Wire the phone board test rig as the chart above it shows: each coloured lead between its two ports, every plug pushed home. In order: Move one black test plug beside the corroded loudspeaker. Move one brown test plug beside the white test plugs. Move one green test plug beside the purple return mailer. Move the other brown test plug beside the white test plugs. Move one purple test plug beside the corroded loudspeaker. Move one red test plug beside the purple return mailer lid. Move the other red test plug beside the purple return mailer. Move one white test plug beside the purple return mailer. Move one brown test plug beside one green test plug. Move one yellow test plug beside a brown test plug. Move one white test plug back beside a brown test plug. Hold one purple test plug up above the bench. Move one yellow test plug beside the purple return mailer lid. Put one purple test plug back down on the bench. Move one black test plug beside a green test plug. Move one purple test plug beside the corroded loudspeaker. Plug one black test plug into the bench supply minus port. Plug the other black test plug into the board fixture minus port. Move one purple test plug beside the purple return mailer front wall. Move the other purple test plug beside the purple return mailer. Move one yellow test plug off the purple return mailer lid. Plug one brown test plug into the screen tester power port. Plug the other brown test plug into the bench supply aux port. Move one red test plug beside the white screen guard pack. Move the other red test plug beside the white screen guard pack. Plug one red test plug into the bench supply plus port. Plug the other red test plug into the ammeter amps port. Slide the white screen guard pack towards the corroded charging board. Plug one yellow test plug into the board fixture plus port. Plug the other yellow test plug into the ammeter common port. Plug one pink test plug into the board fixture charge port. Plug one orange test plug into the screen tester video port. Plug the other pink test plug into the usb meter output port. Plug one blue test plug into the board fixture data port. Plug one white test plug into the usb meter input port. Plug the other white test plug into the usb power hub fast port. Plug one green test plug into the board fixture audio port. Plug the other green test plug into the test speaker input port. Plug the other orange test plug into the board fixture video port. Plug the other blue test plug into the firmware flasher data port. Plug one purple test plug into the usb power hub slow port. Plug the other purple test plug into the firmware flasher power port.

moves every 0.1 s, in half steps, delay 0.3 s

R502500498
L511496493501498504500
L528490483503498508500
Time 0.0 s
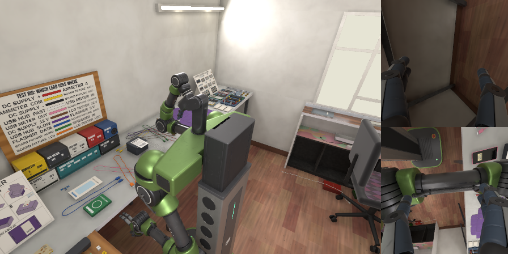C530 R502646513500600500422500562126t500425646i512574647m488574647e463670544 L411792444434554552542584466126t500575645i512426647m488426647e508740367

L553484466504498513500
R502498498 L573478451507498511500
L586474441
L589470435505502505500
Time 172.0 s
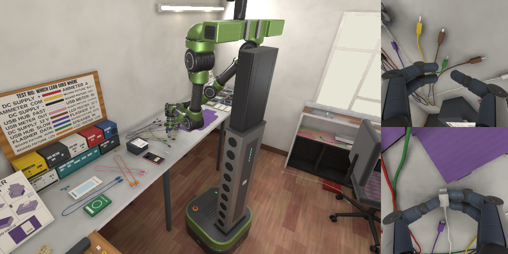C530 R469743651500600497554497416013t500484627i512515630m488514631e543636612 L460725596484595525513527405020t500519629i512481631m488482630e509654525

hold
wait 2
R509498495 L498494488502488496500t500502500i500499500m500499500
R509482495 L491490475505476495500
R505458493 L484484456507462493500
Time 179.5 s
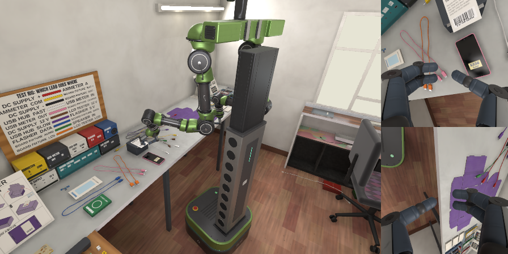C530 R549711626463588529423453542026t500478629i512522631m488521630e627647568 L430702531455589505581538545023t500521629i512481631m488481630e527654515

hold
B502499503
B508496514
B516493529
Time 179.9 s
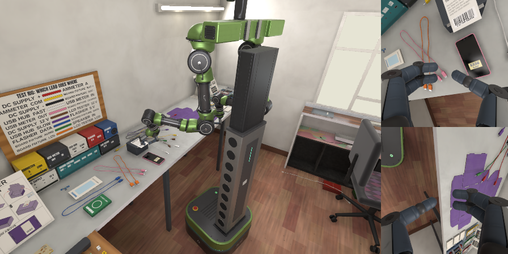C530 R550711627463588531423453544026t500478629i512522631m488521630e627647567 L430702531455589505581538545023t500521629i512481631m488481630e527654515

B524490544
B531487556
B537485565
B540484572
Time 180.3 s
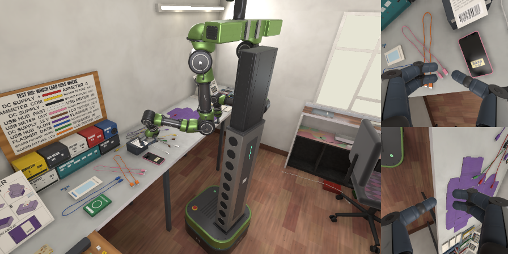C530 R544711629461588529421452539026t500478629i512522631m488521630e624647573 L430702527455589503578538550023t500521629i512481631m488481630e527654517

B541484574
B541484573
B538485568
B533487561
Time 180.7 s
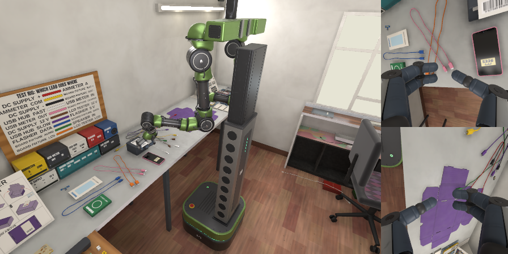C530 R520711639457588520415453523026t500478629i512522631m488521630e611647597 L428702517455589493567538564023t500521629i512481631m488481630e525654524

B527489550
B520492536
B511495520
hold
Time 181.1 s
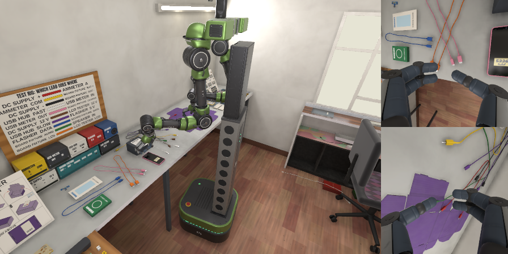C530 R494711644454588512412453507026t500478629i512522631m488521630e592647621 L428702506457589485553538575023t500521629i512481631m488481630e522654532

hold
hold
hold
hold
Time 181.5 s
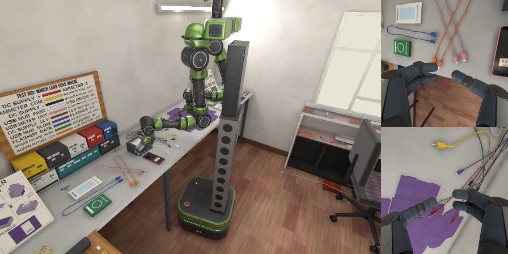C530 R488711644453588509412453502026t500478629i512522631m488521630e584647628 L428702503458589483549538578023t500521629i512481631m488481630e521654534

hold
hold
hold
hold
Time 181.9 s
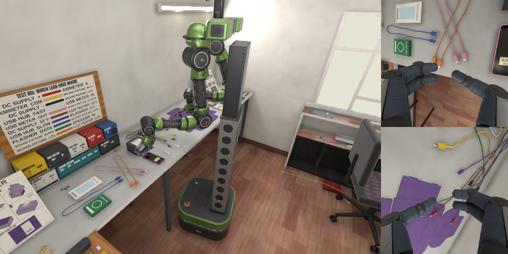C530 R488711643453588509412453502026t500478629i512522631m488521630e584647628 L429702503458589483549538578023t500521629i512481631m488481630e521654534

L506502517500496498500
L509506541502492496500
L512512576503486494500
L517518605503482492500
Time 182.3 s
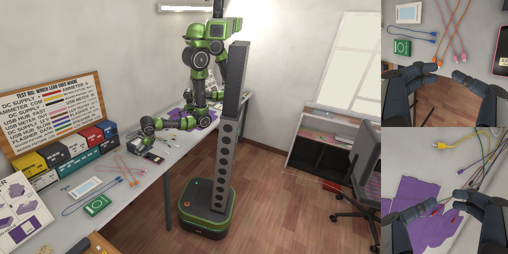C530 R488711644453588509412453502026t500478629i512522631m488521630e584647628 L428702503458589483549538578023t500521629i512481631m488481630e521654534

L522522630505476491500
L526524644507474489500
L529526653507472489500
L528526657509472489500
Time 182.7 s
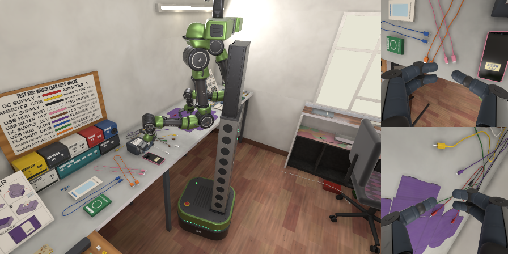C530 R488711644453588509412453502026t500478629i512522631m488521630e584647628 L430704515463591481544536582023t500521629i512481631m488481630e525653534

L528528657509472489500
L528528657511472489500
L528528659511472489500
L528528659511472489500
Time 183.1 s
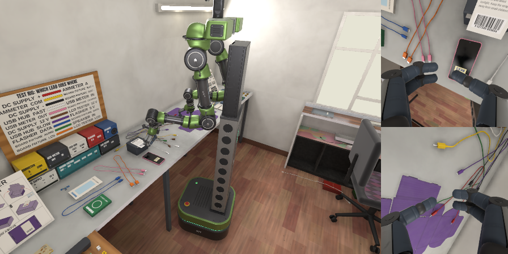C530 R488711644453588509412453502026t500478629i512522631m488521630e584647628 L434708536471593478534532589023t500521629i512481631m488481630e530653527

L526526659511472489500
L526526659513472490500
L526526657513472490500
L528526657513472490500
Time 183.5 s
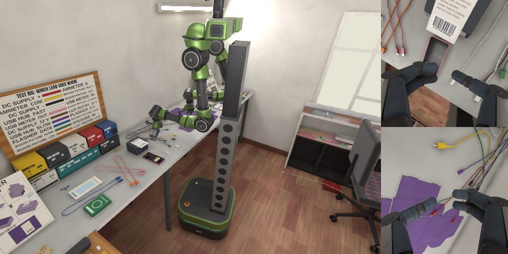C530 R488711644453588509412453502026t500478629i512522631m488521630e584647628 L439713565481596479519525595023t500521629i512481631m488481630e525653522

L528526657513472490500
L526526657513474490500
L526526657515474492500
L526526659515474492500
